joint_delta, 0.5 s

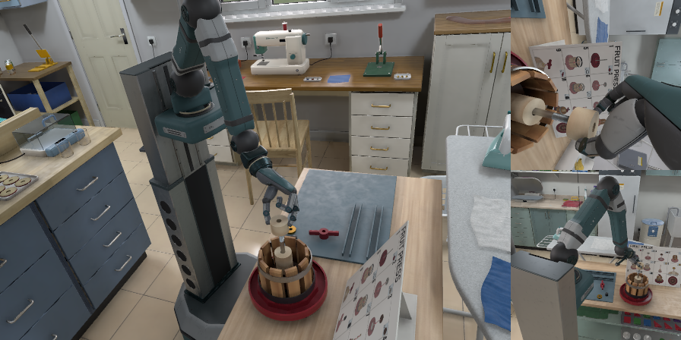R joints 22 39 127 -41 -60, 552 -225 1052, 25 -66 -70, 93 36 -1, 26, tips 15 18 124, 15 74 125, 6 45 63. Torso joints 821. Base. Camera 1039 -834 1699, -57 63 -53, 79 59 -14

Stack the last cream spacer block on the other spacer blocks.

R500616458427498485t501515497i502484497m500500500 B500500500
